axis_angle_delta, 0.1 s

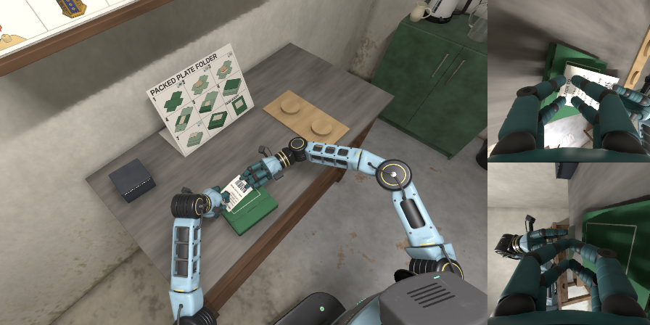R 613 10 925, 9 97 -24, 2 -25 -97, 0, tips 18 -5 130, 19 5 129, -19 5 130, -19 -5 130. L 605 118 911, 22 -51 -83, 32 -76 56, 6, tips 19 11 131, 19 -11 131, -19 -12 131, -19 11 131. Base. Camera 221 276 1745, 47 -31 -83, -55 -83 0

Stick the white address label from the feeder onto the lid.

right position: 0.0 0.0 0.1; rotation: 0.99 0.08 0.08 0.2; thumb: 0.0 1.7 -0.9; index: 0.0 -2.9 -2.2; middle: 0.0 -2.8 -1.9; ring: 0.0 2.7 -1.8
left position: 0.0 0.0 0.0; gripper: 0.6; thumb: 0.0 0.0 0.0; index: 0.0 0.0 0.0; middle: 0.0 0.0 0.0; ring: 0.0 0.0 -0.1
base: 0.0 0.0 0.0
